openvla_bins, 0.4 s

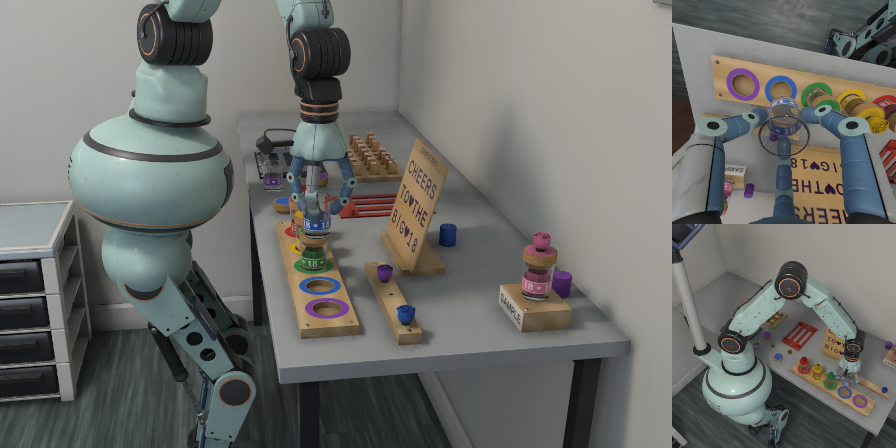R -27 -26 1256, -1 93 37, 19 -36 91, 40, tips 0 -30 146, 27 14 146, -21 12 145. Base. Camera 594, 1 -93 -37

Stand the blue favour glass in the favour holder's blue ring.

128 170 139 128 126 126 46 128 128 128 128 128 128 127 128 128 128 128 128
